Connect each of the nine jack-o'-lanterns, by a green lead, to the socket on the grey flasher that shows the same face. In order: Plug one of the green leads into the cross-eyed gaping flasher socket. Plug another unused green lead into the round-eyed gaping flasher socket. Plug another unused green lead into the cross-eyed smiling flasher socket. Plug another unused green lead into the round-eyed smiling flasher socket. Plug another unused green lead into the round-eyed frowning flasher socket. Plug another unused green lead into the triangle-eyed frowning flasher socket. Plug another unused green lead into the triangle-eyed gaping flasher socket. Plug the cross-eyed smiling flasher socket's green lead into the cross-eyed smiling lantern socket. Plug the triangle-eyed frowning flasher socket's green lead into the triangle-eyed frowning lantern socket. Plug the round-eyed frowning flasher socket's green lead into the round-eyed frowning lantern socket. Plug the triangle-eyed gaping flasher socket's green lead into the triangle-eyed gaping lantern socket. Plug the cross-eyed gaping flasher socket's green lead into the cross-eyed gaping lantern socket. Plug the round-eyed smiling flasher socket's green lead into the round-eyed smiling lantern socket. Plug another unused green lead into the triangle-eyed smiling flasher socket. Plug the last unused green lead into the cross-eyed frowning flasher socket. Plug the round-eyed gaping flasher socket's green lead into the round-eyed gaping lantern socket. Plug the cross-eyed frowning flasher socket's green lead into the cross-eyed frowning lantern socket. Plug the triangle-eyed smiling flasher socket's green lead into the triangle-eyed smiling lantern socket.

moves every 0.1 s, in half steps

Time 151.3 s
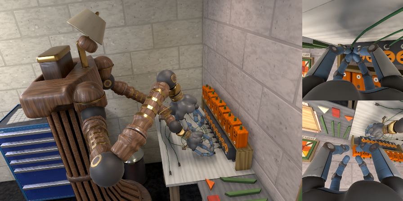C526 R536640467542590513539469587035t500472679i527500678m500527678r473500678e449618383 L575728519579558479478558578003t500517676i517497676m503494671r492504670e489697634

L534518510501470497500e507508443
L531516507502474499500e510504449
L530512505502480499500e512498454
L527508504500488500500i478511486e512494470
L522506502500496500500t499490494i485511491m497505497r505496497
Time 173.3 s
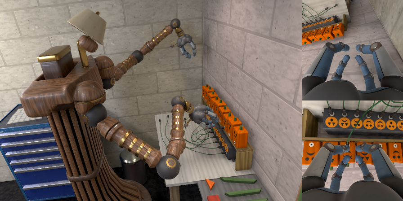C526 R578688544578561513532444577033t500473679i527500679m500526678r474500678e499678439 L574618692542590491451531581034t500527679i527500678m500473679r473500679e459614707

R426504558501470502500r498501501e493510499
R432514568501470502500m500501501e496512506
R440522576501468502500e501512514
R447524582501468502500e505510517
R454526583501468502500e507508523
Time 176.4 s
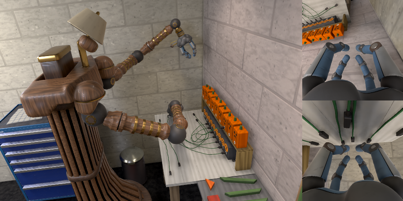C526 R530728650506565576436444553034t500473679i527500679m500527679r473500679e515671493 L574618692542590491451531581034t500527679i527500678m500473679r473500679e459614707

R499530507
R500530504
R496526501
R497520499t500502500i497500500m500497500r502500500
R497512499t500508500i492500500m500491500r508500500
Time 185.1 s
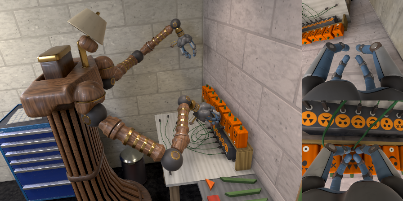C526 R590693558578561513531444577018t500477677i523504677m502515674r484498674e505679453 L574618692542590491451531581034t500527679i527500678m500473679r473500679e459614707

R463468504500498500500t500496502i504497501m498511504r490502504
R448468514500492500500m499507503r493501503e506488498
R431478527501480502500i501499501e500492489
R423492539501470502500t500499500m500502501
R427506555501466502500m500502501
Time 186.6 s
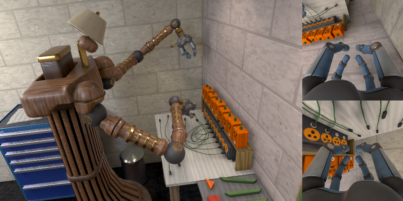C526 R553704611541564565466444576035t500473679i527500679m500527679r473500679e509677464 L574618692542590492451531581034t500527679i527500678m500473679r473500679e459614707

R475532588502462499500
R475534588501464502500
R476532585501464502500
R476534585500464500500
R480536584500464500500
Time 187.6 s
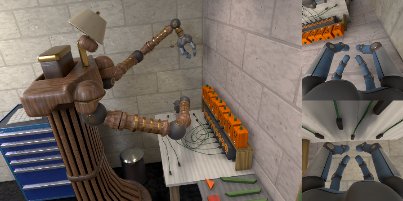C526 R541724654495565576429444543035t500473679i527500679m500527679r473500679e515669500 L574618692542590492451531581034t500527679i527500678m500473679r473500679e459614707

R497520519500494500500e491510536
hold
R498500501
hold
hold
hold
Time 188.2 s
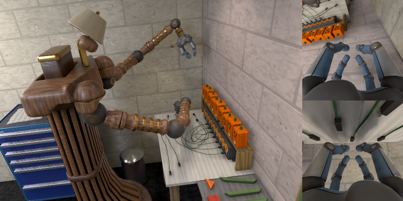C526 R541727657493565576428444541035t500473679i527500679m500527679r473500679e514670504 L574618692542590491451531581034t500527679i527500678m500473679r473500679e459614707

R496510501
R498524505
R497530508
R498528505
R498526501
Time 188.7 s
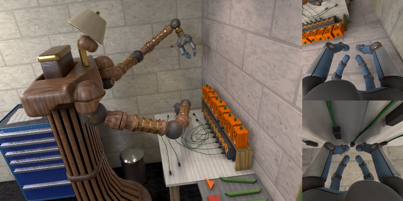C526 R541733659493565576428444541035t500473679i527500679m500527679r473500679e512673507 L574618692542590491451531581034t500527679i527500678m500473679r473500679e459614707

R497520497t500502500i497500500m500497500r502500500
R497512497t500508500i491500500m500492500r508500500
R497510497t500508501m500491500r509500500
R497508499t500505498i489499495m500488495r512500495
Rt500510493i480498487m500479487r520500487
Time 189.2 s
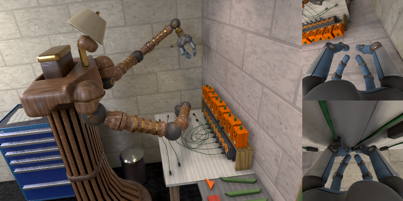C526 R541737659493564576428444541016t500483678i520503679m500518678r481500678e511676507 L574618692542590491451531581034t500527679i527500678m500473679r473500679e459614707

R496504500t500514490i472496481m500475482r525500483
Ri476495484m500482487r518500487
Rt500513492i477492486m498486491r514502491
hold
hold
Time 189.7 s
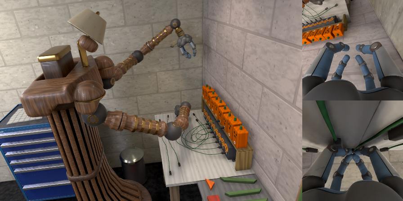C526 R541737659493565576428444541004t500484675i516505676m502507671r492497671e511676507 L574618692542590491451531581034t500527679i527500678m500473679r473500679e459614707

R496486500e504492505
R497470499e507484501
R500450494502506499500t500511494i480491488m498490493r511503494e513476490
R499438487502510499500t500508496i485490492m498494497r506503497e518468480
R499426470500516500500
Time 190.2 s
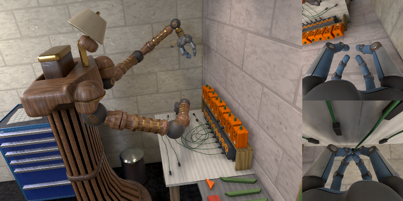C526 R541728658497564577429444544004t500484676i516505676m502507671r492497672e514670504 L574618692542590491451531581034t500527679i527500678m500473679r473500679e459614707

R502420452501520502500t500506497i488490494m498497499r503503499
R507428432503520501500t500505497i490491495m498500500r501503500
R509440419502520499500t500508496i487490493m498496498r504503498
R509450410502522499500t500510494i484491490m498493495r507503495e500494414
R509458404502522499500t500512493i481491488m498490493r510502493
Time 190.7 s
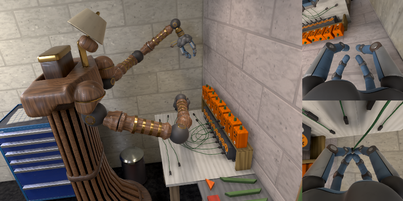C526 R544710639513563577440444556006t500482677i517503677m502508672r491497672e517664482 L574618692542590491451531581034t500527679i527500678m500473679r473500679e459614707

R508464402500522500500t500514491i479491486m498488491r513503491
R509466404500522500500t500516490i477491485m498486490r514503490
R511464403500522500500e480510424
R511464403500522500500e480502424
R511466403502522499500i477490485
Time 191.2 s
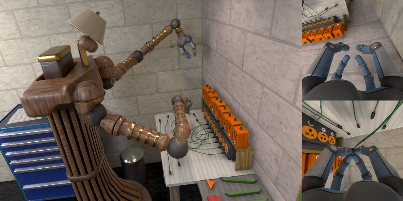C526 R547700612529562573453443568004t500483676i517504676m502507671r493496671e512667458 L574618692542590491451531581034t500527679i527500678m500473679r473500679e459614707

R511466403502522499500
R513466402500522500500
R512470400499522498500e470500435
R512476400499522498500e468500435
R511480399500522500500e462506438
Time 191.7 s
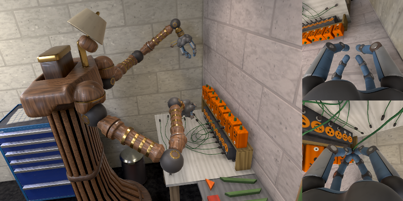C526 R552691585545561565468443575004t500483676i517503676m502507671r493496671e503669438 L574618692542590491451531581034t500527679i527500678m500473679r473500679e459614707

R513486398500522500500e457510440
R513492398500522500500e453512441
R512500396500524500500t500516490i477489485e449516443
R512506396499524498500e446516446
R511508399499522498500
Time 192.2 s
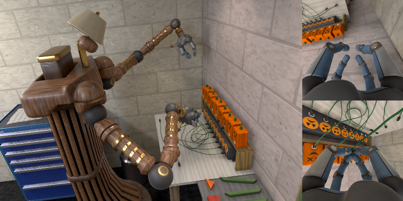C526 R556690557559560554484442580004t500483676i517503676m502507671r493496671e488673420 L574618692542590491451531581034t500527679i527500678m500473679r473500679e459614707

R513510398500522500500
R513512398500522500500t500514492i480488488m498490494r510504494
R511510399499524498500t500515490i479488486m498489492r512504492
R511510399499524498500t500515491i480488488m498490494r510504494e442510463
R513510398497522499500t500516490i479488486m498488492r512503492
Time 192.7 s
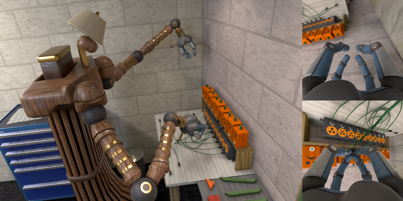C526 R560693528570559541501442581004t500483676i517503677m503507671r493497671e470679407 L574618692542590491451531581034t500527679i527500678m500473679r473500679e459614707

R516508399499522498500t500511494i486488492m497495497r505503497
R523508402499524498500t500509495i489489494m497498499r502504499
R540508411500524500500t500507496i491490495m498500500r500504500
R554508425500522500500m498500500e493500499
R565506446499520498500e516498509
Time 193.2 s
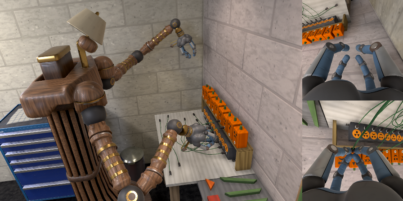C526 R570695502577558525518442579007t500483676i518502677m502509672r491498672e458681402 L574618692542590491451531581034t500527679i527500678m500473679r473500679e459614707

R568502466499520498500r502502499
R563500486499516498500t499510494i487491492m498495497r505502497
R553498498499512498500t499511493i484491490m498492495r508502495
R539498501t499513492i481491488m498489493r510502493
R527498502t499515491i479491487m498487492r512502492
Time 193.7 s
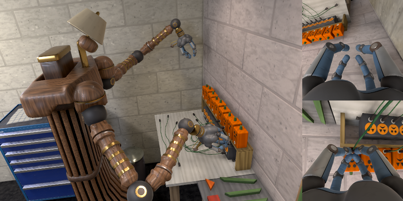C526 R587696498580558515527442577005t500483676i517503677m502508672r492497672e467681407 L574618692542590492451531581034t500527679i527500678m500473679r473500679e459614707

R512498502t499514492i481490489m498490494r510503494
R502498499t499509495i490490494m498499499r502503499
Rt499506496i492491496m497502501r499503501
Ri492491496
hold
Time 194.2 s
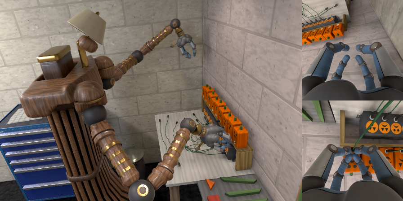C526 R588696498581557515527442577008t500482676i518502677m502510673r490498673e469681408 L574618692542590491451531581034t500527679i527500678m500473679r473500679e459614707

hold
R506498500500498504500
R516496502500496511500
R518496501499496509500
R513498501e518482501
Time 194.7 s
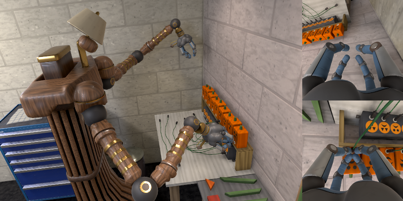C526 R591696499577562516528444578008t500482676i518502677m501510673r490498673e473677408 L574618692542590492451531581034t500527679i527500678m500473679r473500679e459614707

R510498498e512490502
R508496499
R510496498
R514498497t499509495i488492493m499495497r504502497
R522500496t499511494i484492491m499493495r507502495
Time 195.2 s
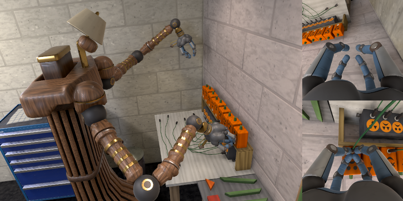C526 R594695499577562516529444578008t500482676i519501677m501510673r490498673e475675409 L574618692542590491451531581034t500527679i527500678m500473679r473500679e459614707

R526502496t499512494i481492489m499490494r510502494
R521502498t499513493i479492488m498488493r511502493
Rt500514492i475498484m497487491r511503492
Rt500515491i474498483m496487490r512504491
hold
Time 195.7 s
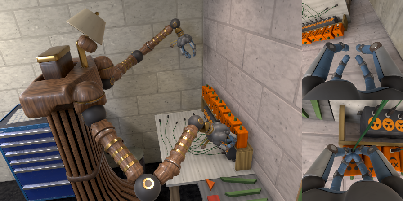C526 R596695498577562516529444578004t500484676i517503676m503507671r494496670e476675410 L574618692542590491451531582034t500527679i527500678m500473679r473500679e459614707

Ri474497484m497487491
hold
R508504499
R509508501
R511508500
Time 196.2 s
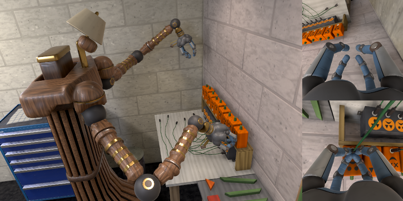C526 R596695499577561516529444578004t500484675i517504676m503507671r494497670e476675410 L574618692542590491451531581034t500527679i527500678m500473679r473500679e459614707

R517508500
R519508499
R519508499
hold
R519508499
hold
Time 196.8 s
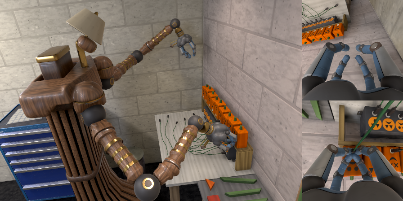C526 R596696499577561516529444578004t500484675i517504676m503507671r494496670e476675410 L574618692543590491451531581034t500527679i527500678m500473679r473500679e459614706

R514506499
R504504500
R496502501
R492500501
R492500501
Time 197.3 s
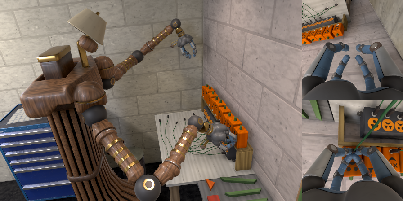C526 R596696499577562516529444578004t500484675i516505677m502507671r493497670e475675410 L575618692542590492451531581034t500527679i527500678m500473679r473500679e459614707

hold
R494498500
hold
hold
R499500498
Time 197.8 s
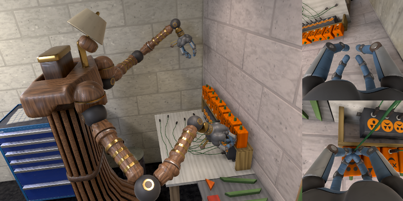C526 R595696499577562516528444578004t500484675i516505677m502507671r493497670e475676410 L574618692542590492451531581034t500527679i527500678m500473679r473500679e459614707

R504500499i475494484
hold
hold
hold
R499500498t500507496i487497492m499493495r507502496
R497498497t500501500i499500500m500499500r501500500e502496499
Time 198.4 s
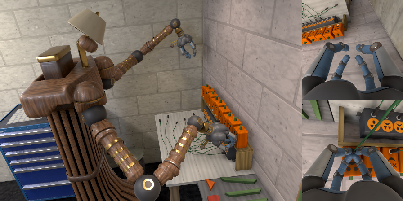C526 R595696499577562516528444578005t500484675i517505677m502508671r493497671e475675410 L574618692542590491451531581034t500527679i527500678m500473679r473500679e459614707

R495498498500502500500t500499500i501500500m500501500r499500500e503498501
R491498499500504500500t500499500i501500500m500501500r498500500e504502505
R489498500500506500500t500499499i501499499m500501499e505506507
R489498500500508500500e505506507
R491498499499508498500
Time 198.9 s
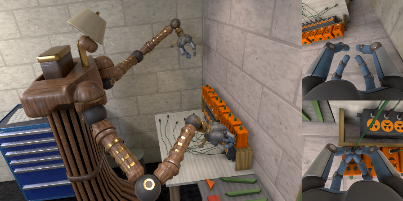C526 R594696499578562512532444576010t500481676i520505677m503510671r491497671e475676410 L574618692542590491451531581034t500527679i527500678m500473679r473500679e459614707

R488500498500506500500
R488500498500506500500
R488498498500508500500t500500499
R489498500500506500500i499500499
R491498499500506500500
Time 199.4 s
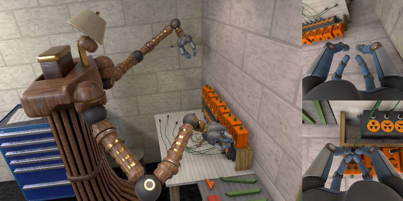C526 R591696499578562507537444574010t500481675i519505677m503510671r491497671e476678412 L574618692542590491451531581034t500527679i527500678m500473679r473500679e459614707

R491500499500506500500t500498502i503498501m498507504r493502504
R491500499500506500500t500497503i504497502m498511506r489502506
Rt500496503i504496502m498511506r488502506
Rt500497502i503497501m499508504r491502504
Rm499505502
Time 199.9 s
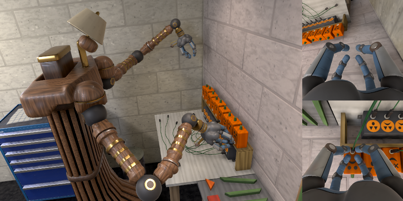C526 R590696499579562505539444573026t500477678i524501679m501522678r478499678e476679413 L574618692542590491451531581034t500527679i527500678m500473679r473500679e459614707

Rr497501501
Rt500499500r498500501
hold
R497500499m500501500
R498506501
R496512501t500502500i498500500m500498500r502500500
R496508501t500508500i492500500m500492500r508500500
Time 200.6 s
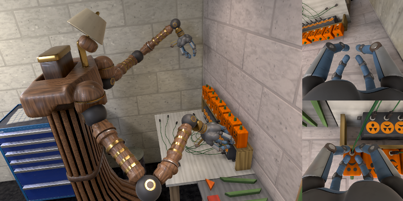C526 R590698499579562505539444573027t500477678i524500679m500524679r477500679e476680413 L574618692542590491451531581034t500527679i527500678m500473679r473500679e459614707

Rt500507500i494500500m500494500r506500500
Rt500505498i491500496m500492496r509500496
Rt500501500i498500500m500498500r502500500
Rt500503501i496500501m500497501r504500501
Rt500498501i503500502m500499502r501500502
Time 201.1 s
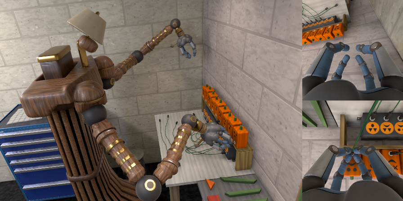C526 R590698500579562505539444573014t500483679i516500679m500517679r484500679e476680413 L574618692542590491451531581034t500527679i527500678m500473679r473500679e459614707

Rm500496500r503500500
Rt500508495i489500493m500490494r510500493
Ri487500493r511500493
Rt500507497i491500496m500496496r506500496
Rt500504498i494499497m500498498r503501498
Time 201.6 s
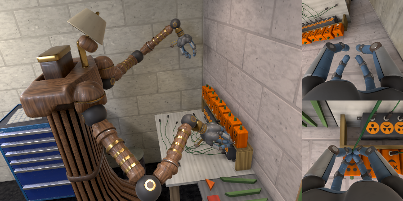C526 R590698500579562505539444573009t500484678i515502678m500512676r489499676e476680413 L574618692542590491451531581034t500527679i527500678m500473679r473500679e459614707

Rm500498499
R500492496
R501486493
R507490495
R514496497
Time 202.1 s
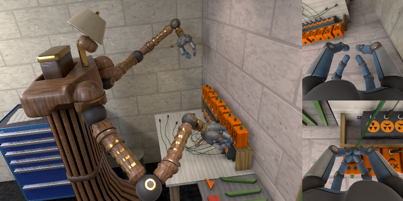C526 R590696499578562505539444573009t500484678i515501677m501512676r489500676e476679413 L574618692542590491451531581034t500527679i527500678m500473679r473500679e459614707

R516498496
R517500495499502498500
R519502494
R519502494e512492504
hold
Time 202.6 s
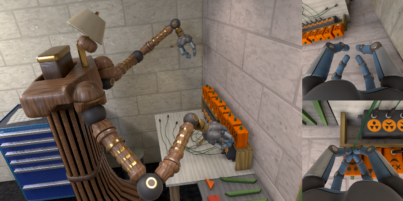C526 R592696499578562504540445573009t500483678i516500677m501512676r489499676e478678414 L574618692542590491451531582034t500527679i527500678m500473679r473500679e459614707

hold
hold
hold
R507498495
R500496496
R497496497
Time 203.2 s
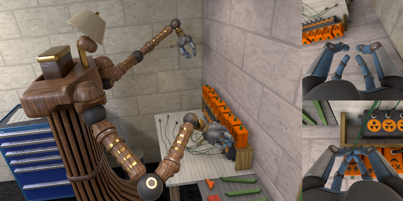C526 R592696499578562504540445573009t500483678i516500678m501512676r489499676e478678413 L574618692542590491451531581034t500527679i527500678m500473679r473500679e459614707

R495496498
hold
hold
R499498498
Rt500501499i498500499m499502500r497501501
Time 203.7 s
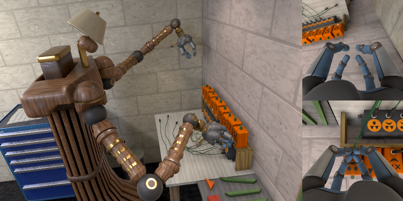C526 R592696499579562504540444573009t500484678i515500678m501512676r489499676e477678413 L574618692542590491451531581034t500527679i527500678m500473679r473500679e459614707

Rt500494500i506500500m499510501r489501502
Rt500490501i511499501m499514502r484501503
R496496500t500490501i512499501m500513502
R491492499m500508502
R486482497i504500501
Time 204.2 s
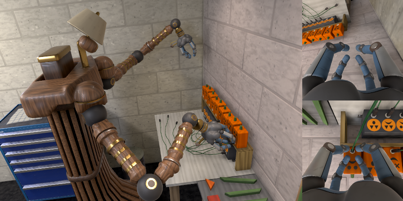C526 R591695499579561504540444573034t500473679i527500678m500526678r474500679e477678413 L574618692542590491451531581034t500527679i527500678m500473679r473500679e459614707

R478474498
R462468509500496500500
R449468518500494500500
R434478535501488502500i499500500e494492491
R426492551501480502500e491498493
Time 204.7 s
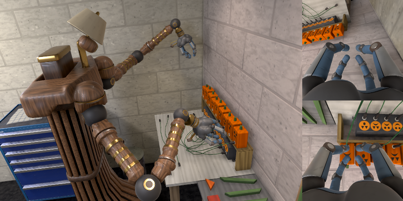C526 R577688505578562510534444576035t500472679i528500679m500527679r473500679e476676411 L574618692542590491451531581034t500527679i527500678m500473679r473500679e459614707

R427504566500476500500e494508500
R433514574501474502500e501512508
R442518581501474502500e511512517
R450520585501476502500e518512523
R454522589501476502500e522514528
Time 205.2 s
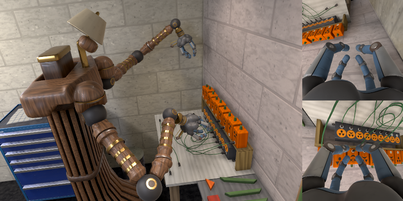C526 R561693528573562528516445582035t500472679i527500679m500527679r473500679e477679414 L574618692542590491451531581034t500527679i527500678m500473679r473500679e459614707

R458524590501474502500e525512531
R460526589501474502500e526510533
R463524590503476501500e529508536
R465524589503476501500e531508539
R465524589501474502500
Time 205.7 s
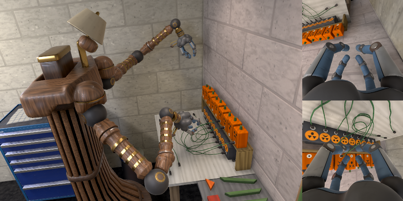C526 R551700555564563544497444583035t500472679i527500679m500527679r473500679e485682424 L574618692542590492451531581034t500527679i527500678m500473679r473500679e459614707

R465524589500474500500
R464526588500476500500
R462524588501474502500
R463524590503474501500e533500549
R465524589503476501500
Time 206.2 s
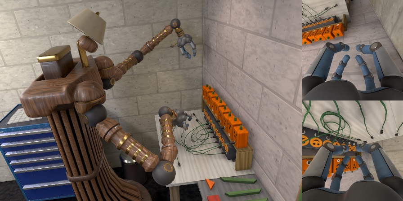C526 R540708581551564558478444580035t500472679i527500679m500527679r473500679e494684437 L574618692542590492451531581034t500527679i527500678m500473679r473500679e459614707

R465524589501476502500
R465524589500474500500
R465524589500474500500
R467528589501476502500e532490563
R471530589503476501500e530488564
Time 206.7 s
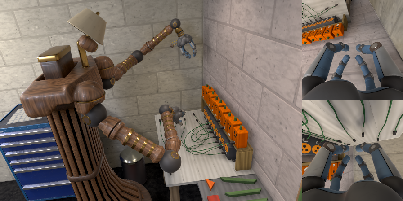C526 R531715607535565568461444573035t500472679i527500679m500527679r473500679e503683454 L574618692542590492451531581034t500527679i527500678m500473679r473500679e459614707

R478532580502478499500
R486532568500480500500
R496532553500484500500
R504530542500488500500
R505524528503492501500
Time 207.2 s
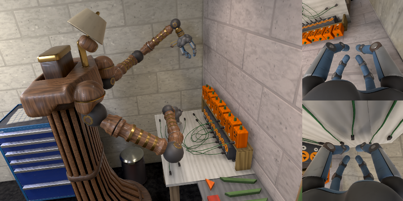C526 R528725625524565572450444566035t500472679i527500679m500527679r473500679e508681469 L574618692542590492451531581034t500527679i527500678m500473679r473500679e459614707

R505516517503496501500
R502508506500498500500
R500502500
R499498498
hold
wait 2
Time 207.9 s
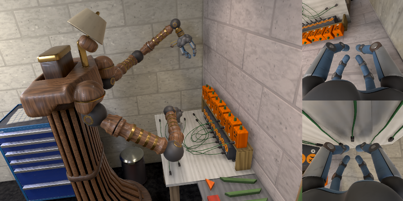C526 R529727626522565573449444565035t500472679i527500679m500527679r473500679e508681471 L574618692542590491451531581034t500527679i527500678m500473679r473500679e459614707

R499510503
R500524506
R500530506
R501530504
R498526501
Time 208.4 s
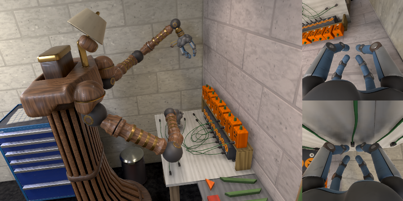C526 R530733628522565573449444565035t500472679i527500679m500527679r473500679e507684473 L574618692542590491451531581034t500527679i527500678m500473679r473500679e459614707

R497522499t500503500i497500500m500497500r503500500
R497514499t500508500i491500500m500492500r509500500
R497510499i494500500m500494500r506500500
R497508499t500506497i489499494m500488494r513500494
Rt500511493i479498487m500479487r521500487
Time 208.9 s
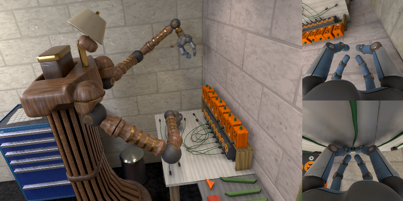C526 R530737628522565573449444565018t500482677i520502678m500519678r481500678e505686473 L574618692542590491451531581034t500527679i527500678m500473679r473500679e459614707

Rt500515490i473497482m500474482r526500482
R497500499i476495485m500481488r518500488
Rt500508496i485492492m498492496r508502496
Rt500507496i486492492m498494497r506502497
Ri486491492
